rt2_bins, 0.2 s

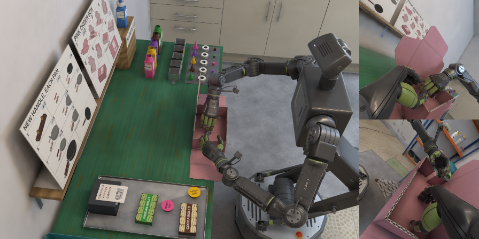R 473 -53 818, 14 1 -99, 0 100 1, 61, tips 14 11 124, 20 87 125, 4 86 125, -12 87 122, -27 89 109. L 449 93 885, -7 -98 -21, -93 14 -34, 29, tips 23 -31 122, 21 -73 124, 4 -76 124, -10 -81 121, -28 -81 109. Base. Camera 495 1230 2160, 7 -69 -72, -99 -12 2

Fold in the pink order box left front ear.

0 128 128 128 128 128 128 88 128 128 128 128 128 128 128 128 128 128 128 128 128 128 128 129 128 128 127 122 126 217 127 132 130 128 127 129 128 128 129 128 128 128 128 128 128 128 128 128
